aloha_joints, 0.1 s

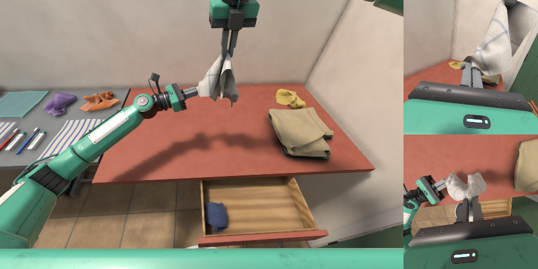R joints 121 22 -99 82 112 -92 53, 632 -75 1249, 12 2 -99, 10 -100 0, 9. L joints 49 33 -52 97 129 -22 -67, 669 7 1099, 35 -93 11, -93 -36 0, 2. Torso joints 655. Base. Head 0 48. Camera 135 0 1443, 67 0 -75, 0 -100 0
[0.856, 0.584, -0.910, 1.695, 2.243, -0.386, -1.177, 0.02, 2.108, 0.388, -1.734, 1.424, 1.958, -1.613, 0.919, 0.08, 0.655, 0.000, 0.000, 0.000, -0.001, 0.839]

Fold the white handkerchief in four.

[1.022, 0.686, -1.068, 1.730, 2.181, -0.376, -0.986, 0.00, 2.103, 0.403, -1.753, 1.461, 1.949, -1.578, 0.906, 0.04, 0.654, 0.000, 0.000, 0.001, -0.003, 0.839]
